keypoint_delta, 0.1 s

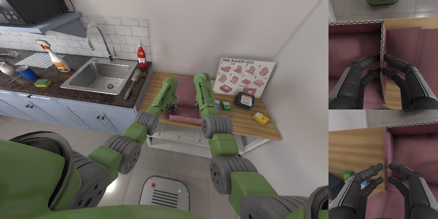R 292 643 511, 29 96 -5, -94 29 15, 11, tips 19 -7 146, 18 20 146, -18 18 146, -18 -7 147. L 55 696 534, 7 100 -2, -97 7 22, 0, tips 18 5 145, 18 -8 142, -18 -9 144, -18 4 142. Base. Camera 1539, 0 80 60, 100 0 0

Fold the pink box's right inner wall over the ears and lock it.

R501506500493502502505498500t500503500i500496500m500495500r500504500 L500504501499500498499500498t500484491i500513495m500515493r500484492 B500500500
